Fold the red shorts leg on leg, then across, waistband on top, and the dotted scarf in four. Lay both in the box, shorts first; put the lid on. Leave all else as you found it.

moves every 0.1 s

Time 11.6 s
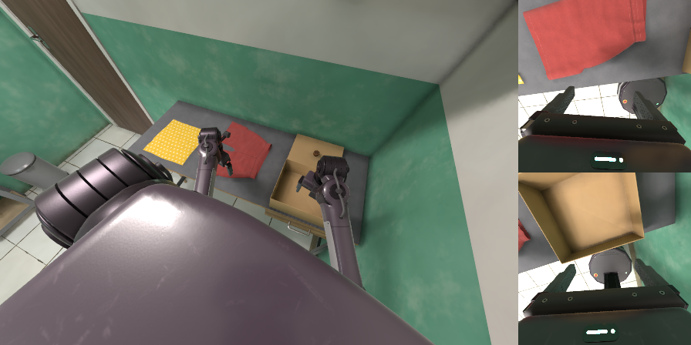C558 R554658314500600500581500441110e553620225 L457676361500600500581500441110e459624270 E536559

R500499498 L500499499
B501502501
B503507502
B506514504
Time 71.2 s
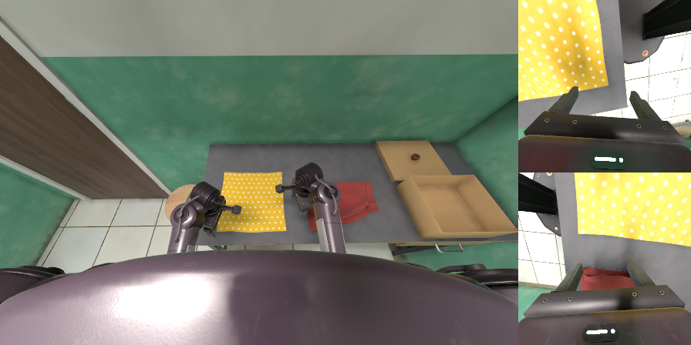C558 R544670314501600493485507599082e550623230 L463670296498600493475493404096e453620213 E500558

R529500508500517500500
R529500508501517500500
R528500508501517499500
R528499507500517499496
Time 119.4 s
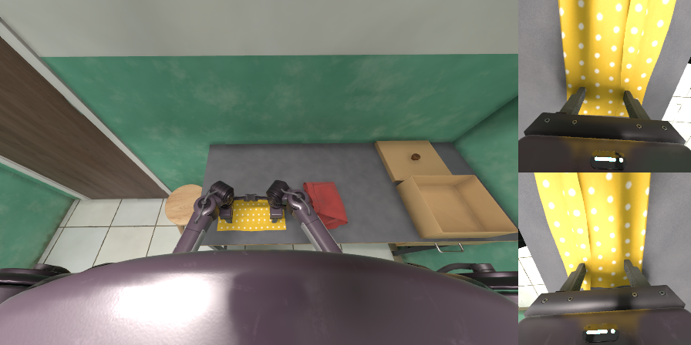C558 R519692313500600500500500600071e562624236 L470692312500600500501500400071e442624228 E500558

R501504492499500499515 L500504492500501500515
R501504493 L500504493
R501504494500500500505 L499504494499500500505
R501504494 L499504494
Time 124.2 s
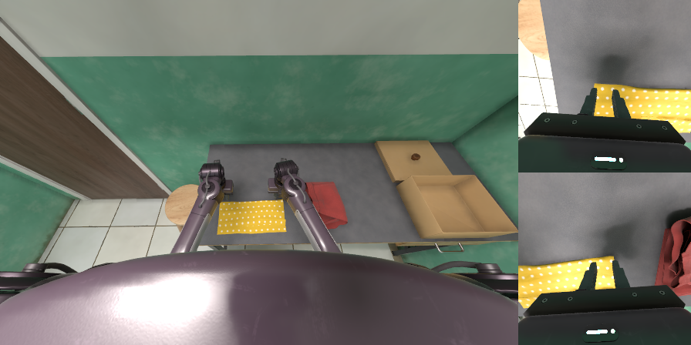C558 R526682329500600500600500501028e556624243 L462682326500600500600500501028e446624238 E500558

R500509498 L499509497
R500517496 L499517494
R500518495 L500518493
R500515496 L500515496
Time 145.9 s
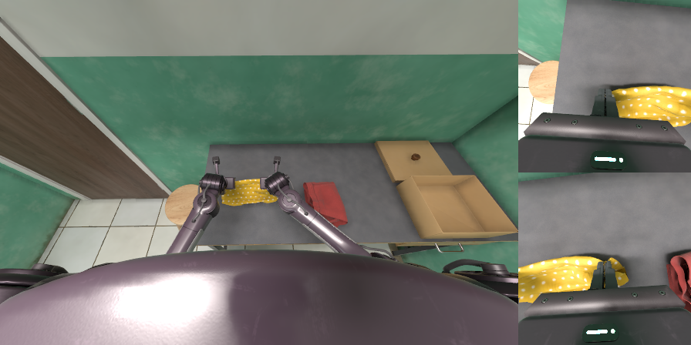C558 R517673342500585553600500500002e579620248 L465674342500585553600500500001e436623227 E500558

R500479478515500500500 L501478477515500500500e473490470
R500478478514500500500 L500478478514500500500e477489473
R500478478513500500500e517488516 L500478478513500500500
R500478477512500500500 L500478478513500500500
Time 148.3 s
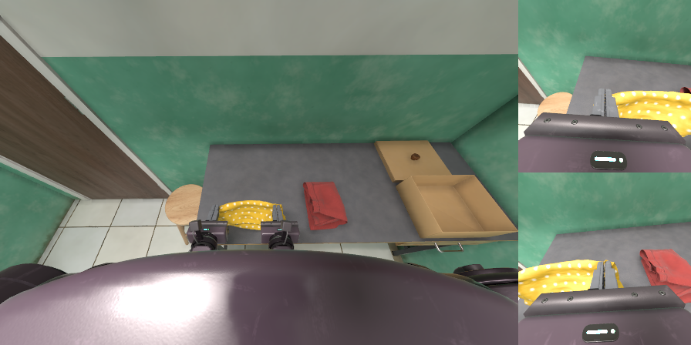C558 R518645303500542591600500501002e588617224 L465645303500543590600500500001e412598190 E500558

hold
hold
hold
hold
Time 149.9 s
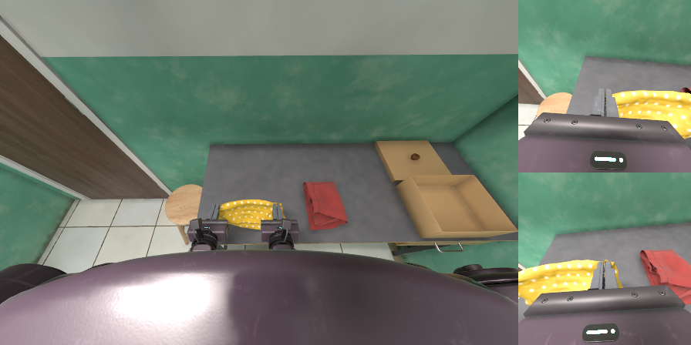C558 R518645304500542591600500500002e588617224 L465646304500543590600500500001e413599191 E500558

R503506516e497499493 L498505516
R503506517e497500493 L499506516
R502506516e495501493 L500506517
R502506517e494502495 L500506517
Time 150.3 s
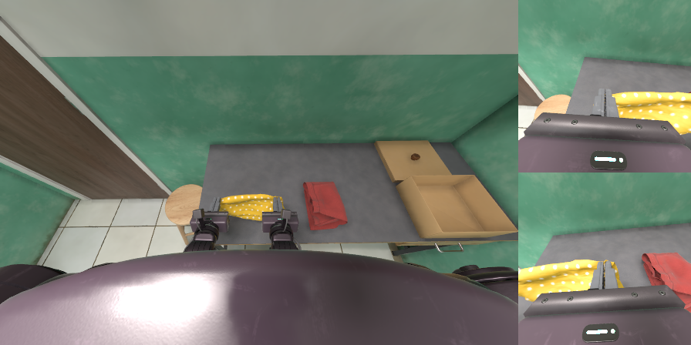C558 R519649313500542591600500500002e586617220 L464649313500543590600500500001e414604195 E500558

R501507518499500500500e494502502 L500507518
R500508518e496503509 L500507519499500500500
R500507520499500500500 L500508520498500500500
R501508521498500500500 L500508520
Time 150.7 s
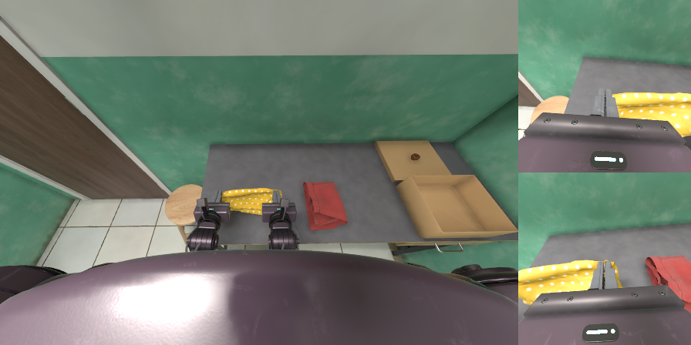C558 R519652322500544590600500500002e584619223 L464652322500544590600500500001e417609201 E500558

R501508521498500500500 L500508521499500500500
R500509521498500500500 L500509520498500500500
R500509520 L500509520498500500500
R500509519498500501500 L500509519498500500500
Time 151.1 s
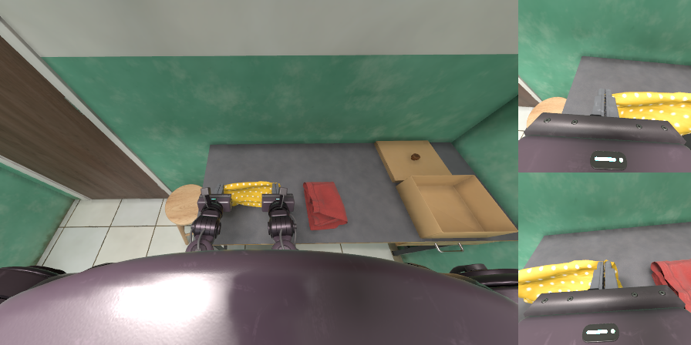C558 R519657331500546589600500500002e582620228 L464657331500546589600500500001e420614208 E500558

R500511518495500500500 L500511518495500500500
R501512517492500500500 L501512517492500500500
R500513516490500500500 L500513517490500500500
R500514516490500500500 L500514516490500500500
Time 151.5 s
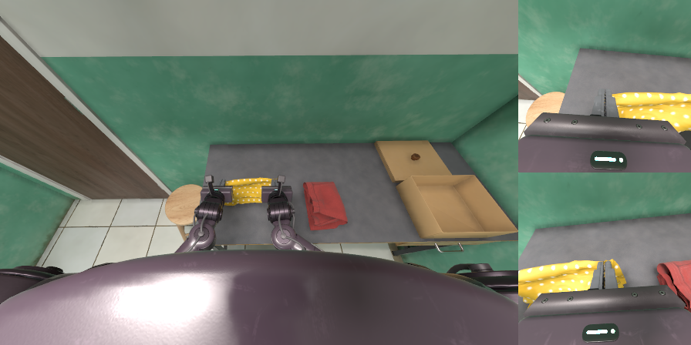C558 R519663339500557582600500500002e579622233 L464663339500557582600500501001e423618215 E500558

R500515516491499500500e495501515 L500515515490500500500
R500515515490500500500e495501515 L500515515491500500500
R500515514490500500500 L501514515491500500500
R500515514490500500500 L501514514490500500500
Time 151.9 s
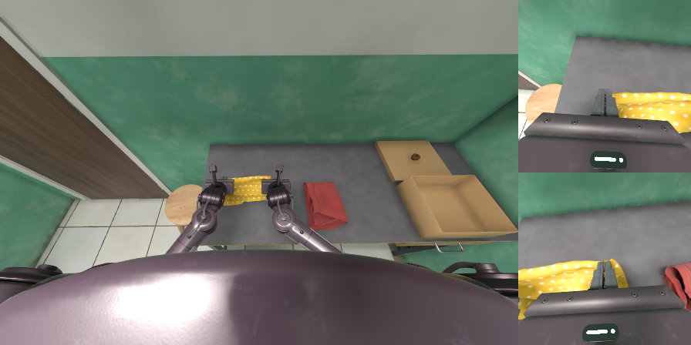C558 R519669345500567574600499500002e576622239 L464669345499567574600500501001e427621224 E500558

R500515514488500500500 L500515514488500500500
R500515514486500500500 L500516513485500500500
R500515513485500500500 L500516513484500500500
R501515512484500500500 L499515512484500500500
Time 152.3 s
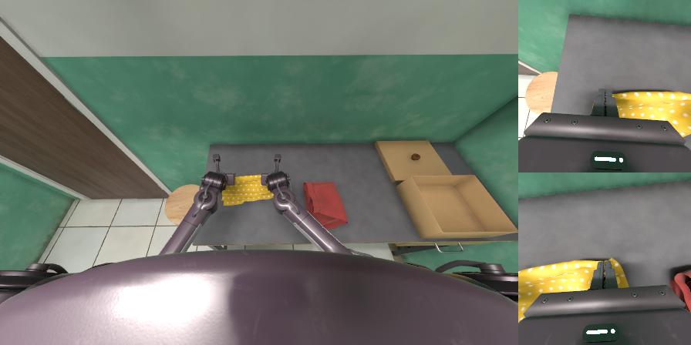C558 R519676352501581559600499500002e568623246 L464676352499581558600500501001e434623235 E500558

R501515511484500501500 L500515511484500500500
R500515510484500501500e477496525 L500515511484500500500
R500515510484500500500 L500515511484500500500
R501515511484500500500 L500515511485500500500
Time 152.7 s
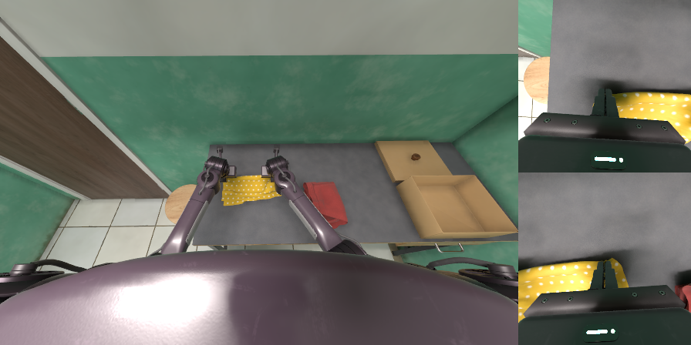C558 R519684358500594534600500500002e557621255 L464684358499594534600500501001e443623249 E500558

R500515510484500500500 L500515510485500500500
R499513509486500500500 L500513509485500499500
R499507505492499500500 L501507505491500499500
hold
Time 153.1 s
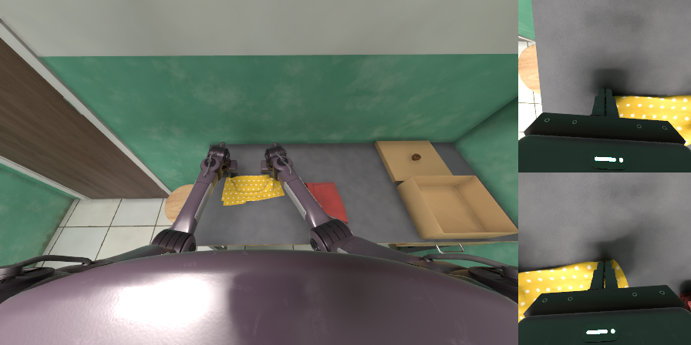C558 R519690360500599517600500501002e549616267 L464690360501599517600499500001e449619262 E500558

R501498497500500500500 L500498497500500501500
L500498497
hold
R501500501
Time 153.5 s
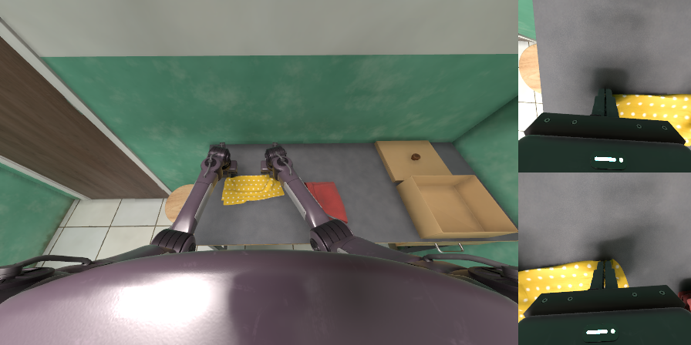C558 R519689361500599517600500501002e549616268 L464689361500598517600500500001e448619263 E500558

hold
L500499500
hold
hold
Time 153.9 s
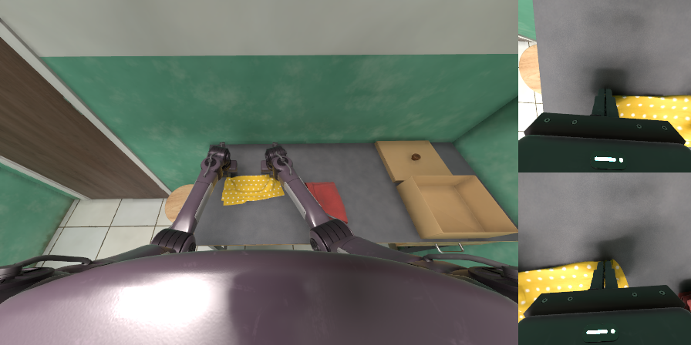C558 R519689361500599517600500501002e549616267 L464689361500598517600500500001e448618263 E500558

L500499499
hold
hold
R501502500497500500500 L500502500497500500500
R501504501494500500500 L500504500494500500500
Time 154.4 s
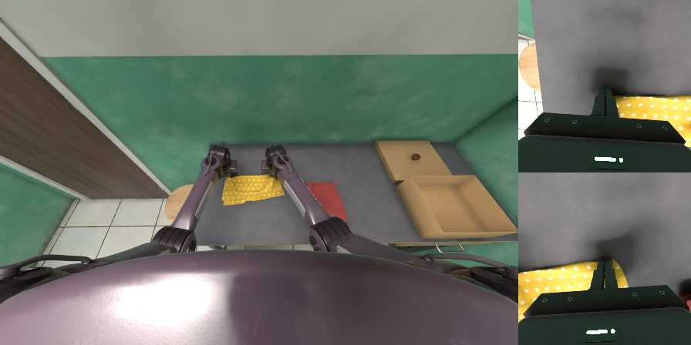C558 R519690361500599514600500501002e549615269 L464690361500599514600500500001e449618265 E500558

R500505502492500500500 L500505501493500500500
R500505502492500500500 L500505500492500500500
R501508500492500500500 L501505500492500500500
R501507499493500500510 L501504500493500500510
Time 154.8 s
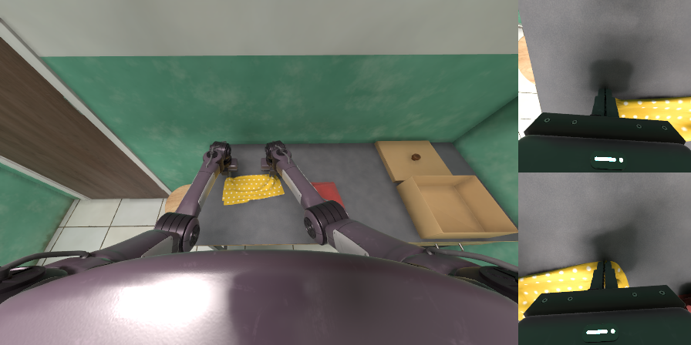C558 R519692363500600502600500501002e545609278 L464692362500600502600500500001e451614273 E500558

R502502500496500500507 L500502499496500500507
R503502500499500500511 L499502499499500500508
R504502500 L498502499
R505502501500500500516 L497502498
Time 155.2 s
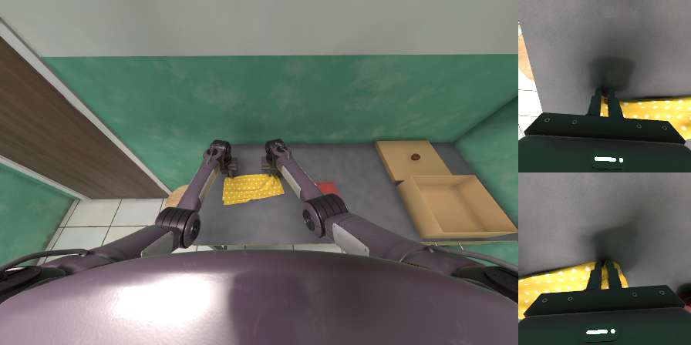C558 R519692363500600500600500501010e544606282 L464693362500600500600500500011e451612276 E500558

R506502500 L497501498500500500497
R505502500500500500517 L498502498500500500508
R506502499 L497502498
R507502499500501499506 L497501498500500500514
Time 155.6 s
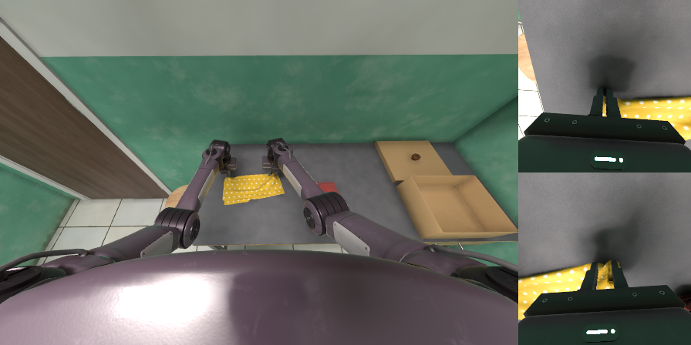C558 R521692364500600500600500501029e545605283 L463693362500600500600500500006e451612276 E500558

R507502500 L497501498
R506502500500500500506 L497502498500500500514
R506502500 L497501498
R507502500501500500506 L496501498500500501504
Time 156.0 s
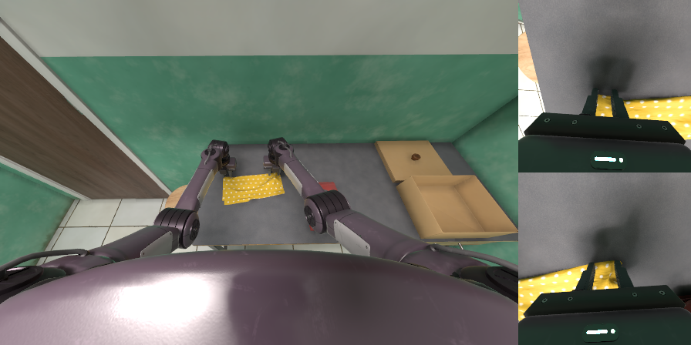C558 R522692365500600500600500501041e545604284 L462693362501600500600499500027e451612276 E500558

R507502500
R506502499 L497501498
R505502499
hold
hold
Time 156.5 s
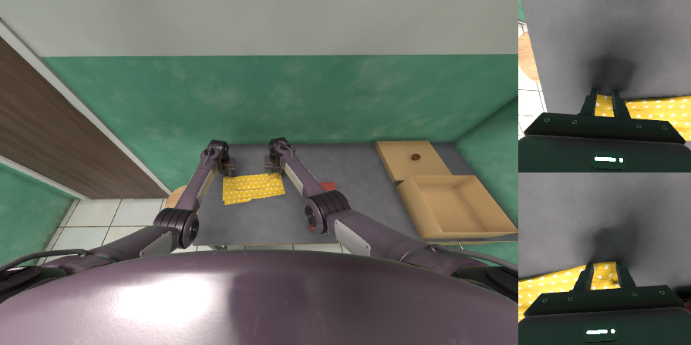C558 R523692365500600500600500501041e546605283 L461693362500600500600500500027e450612276 E500558

R503502501
R503502503502500500500
R502502505
R502502505502500500500
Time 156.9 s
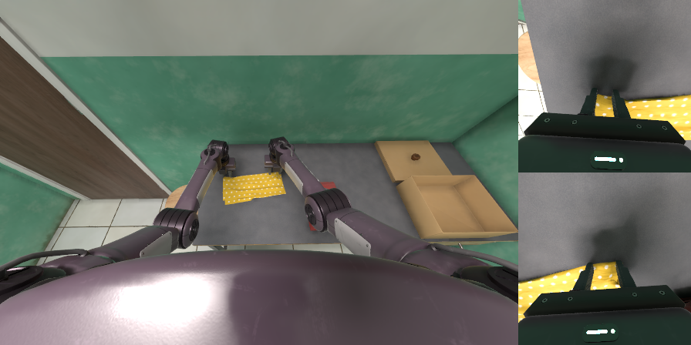C558 R523692367500600501600500501041e545603285 L461693362500600500600500500027e450612276 E500558

R501502506503500500500
R501502505
R501502505503500501500
R501502506
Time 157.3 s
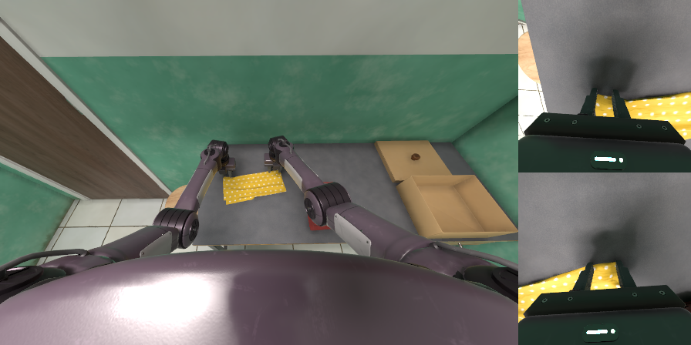C558 R523692370500600504600500501041e545601287 L461693362500600500600500500027e450612276 E500558

R501502505503500500500
R501502505503500500500
R500502505503500500500
R500502505
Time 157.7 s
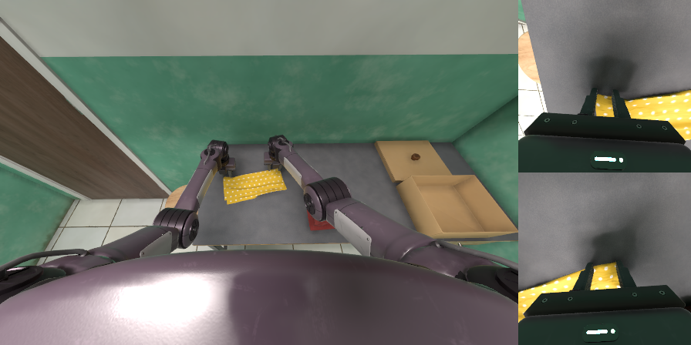C558 R522692373501600507600499501041e544598290 L461693362500600500600500500027e450612276 E500558

R501502502502500501500
hold
hold
L499501499
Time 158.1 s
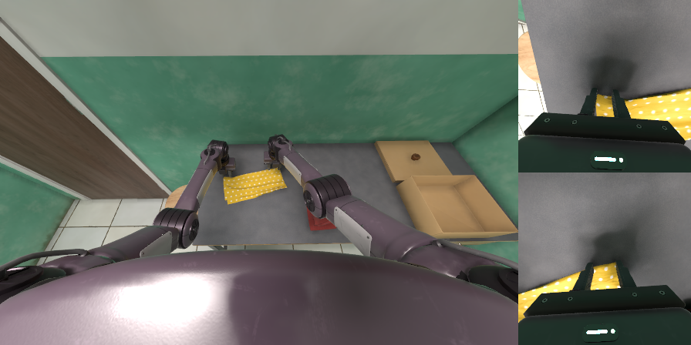C558 R522692374500600508600500501041e544597291 L461693362500600500600500500027e450612276 E500558

R502501498 L499500499
R502496499 L499494499
R501490499 L499488499
R500484498501500500500 L500484499
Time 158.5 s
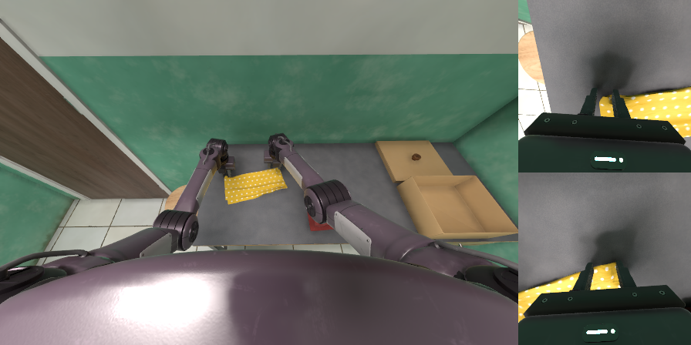C558 R522690373500600508600500501041e545600287 L461690361500600500600500500027e450613273 E500558

R501483496 L500483498
R502485496 L500485497
R501488497 L501488498500501500503
R500490497 L501490499500507500500
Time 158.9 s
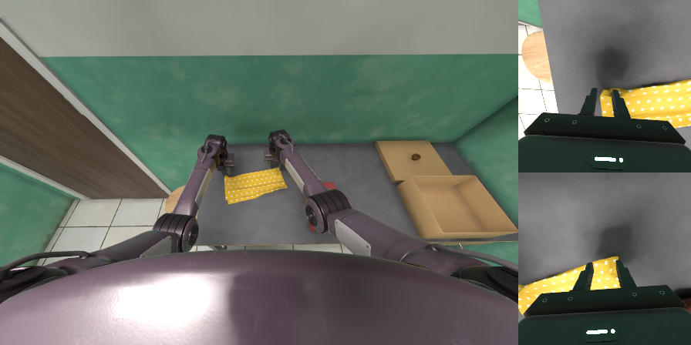C558 R522684373500600509600500501041e546604284 L461684361500600500600500498027e450614272 E500558

R500492495500499500503 L502492499500514499504
R501492492500498500500 L502492498500517499500
R500492490500498500505 L504492497500517500503
R500492487 L505492496500517500500
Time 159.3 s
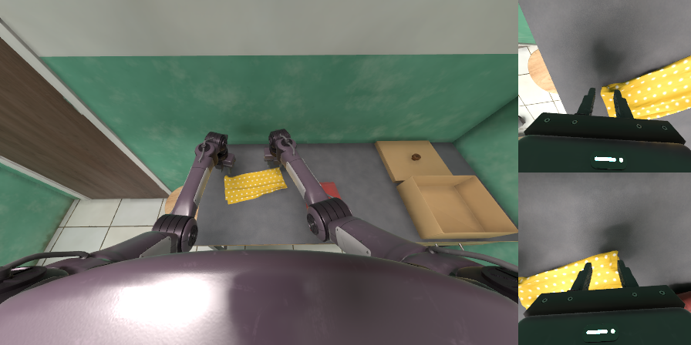C558 R522681369500600508600500503046e547608279 L462681361500600500596499473034e449614272 E500558

R501492485500499501500 L506492496499517500500
R501493484 L506493495499517500500
R500494483500498500503 L507493495500517499505
R500494481 L507494495500517499500
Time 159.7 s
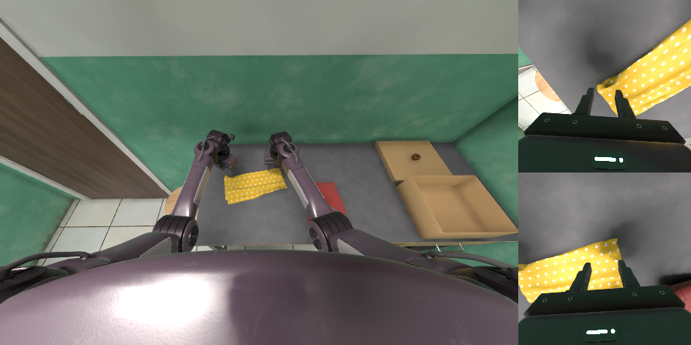C558 R522678363499600509600500505049e549613272 L465678359501600499586498449039e450614271 E500558

R500495480500499500500 L508495495499517500500
R500496480500499500500 L508495494499517500500
R500496480500498500504 L508495495500517499504
R500496481 L509496495500517499500
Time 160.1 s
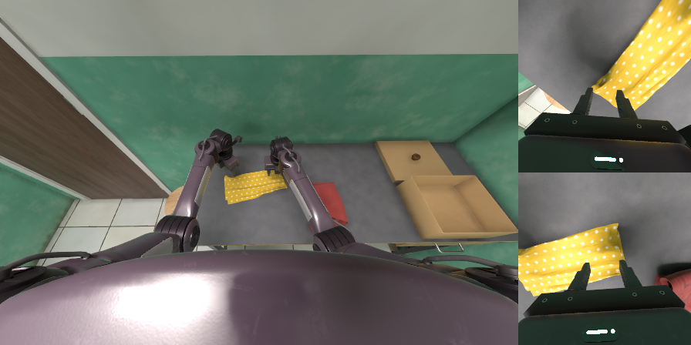C558 R522676354499600509600500507053e551618264 L468676358501600498569497428043e451614271 E500558

R500497481500499500500 L509497495500517500500
R500498481500499500500 L509498495499517500500
R500499482499498500500 L509498495499517500505
R498499483 L509498495500518499500
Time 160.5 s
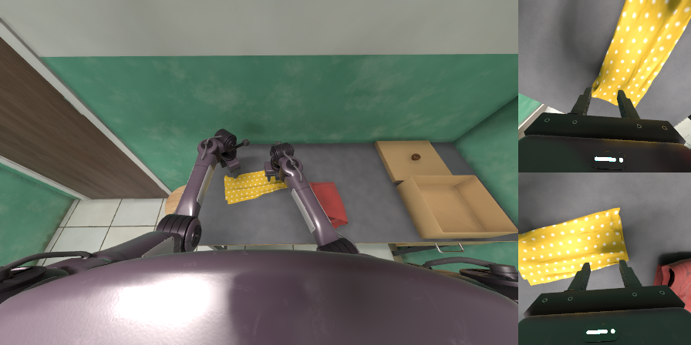C558 R522676347499600508600500510053e552620257 L472675356501600496547497412048e452614272 E500558

R497499482500499500503 L510499496500518499500
R495499480500499500500 L511499496499518499500
R493500480500498500504 L512499495499519499505
R492500480500498500500 L513499495500519499500
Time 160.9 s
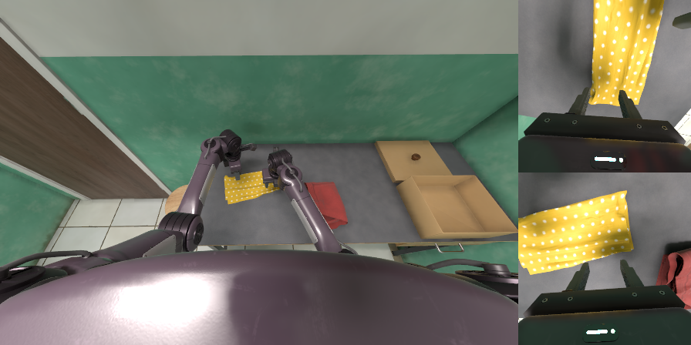C558 R519676338499600508599500512057e554622250 L477675354501600495520495402053e453613273 E500558

R490500479 L514499495500518498500
R489499480500499500500 L514499495499518498500
R489499481500498500500 L514500495499519499505
R490500483500498500500 L514499496500519499500
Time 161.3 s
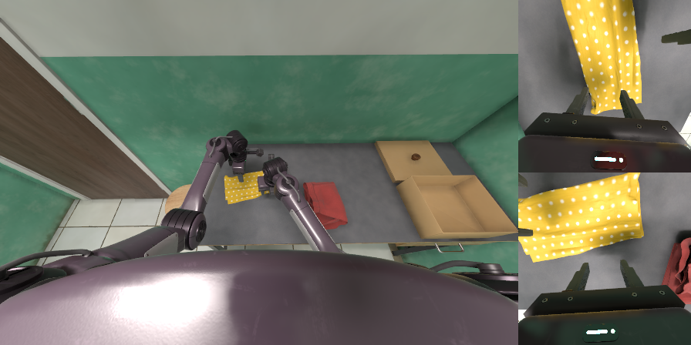C558 R514675330498600508599500514057e556623245 L483676353502600494491494401058e455612275 E500558

R491500486500499500503 L512499496500519499500
R491500488500499500500 L511499496500519499500
R492499491500498500500 L511499496499518499500
R493499494 L510499497499518498500
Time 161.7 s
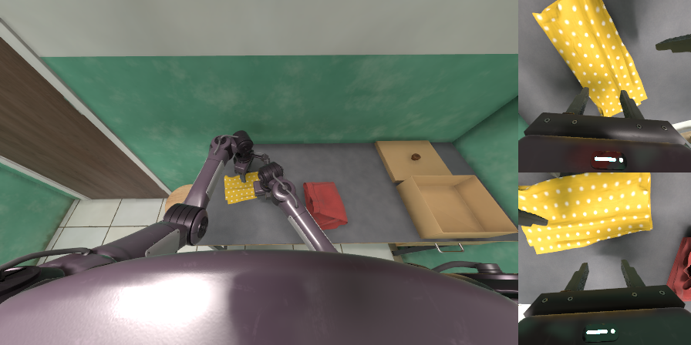C558 R511675326498600509599500516060e557624242 L488675352501600493463494407058e456610277 E500558

R494500495 L509500498500519498503
R494500496 L508499498500519498500
R495500496500499500500 L507499497500518498500
R495500497 L508500497500518498500
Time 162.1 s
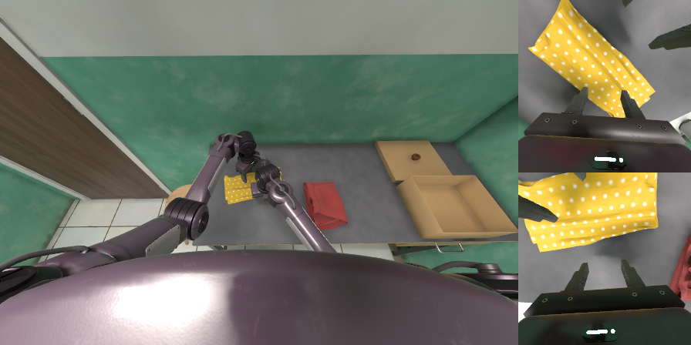C558 R508676324498600508599500517060e557624242 L492676351502600492438495422061e457608280 E500558

R495500497499499500500 L508500498500518499500
R495500497 L507500498500518498500
R495500497 L506500497500519498500
R496500497500499500500 L506500497499519498500
